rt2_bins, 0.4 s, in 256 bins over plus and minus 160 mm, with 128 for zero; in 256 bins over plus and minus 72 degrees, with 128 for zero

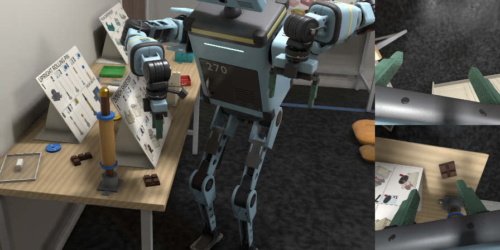R 580 -9 188, -2 -1 -100, 69 72 -2, 63. L 462 388 363, 0 0 -100, 0 100 0, 110. Base. Camera 1654 778 887, -76 -47 -45, -54 84 3

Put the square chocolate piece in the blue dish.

0 140 134 56 129 127 131 110 128 128 128 128 128 128 0 128 128 128
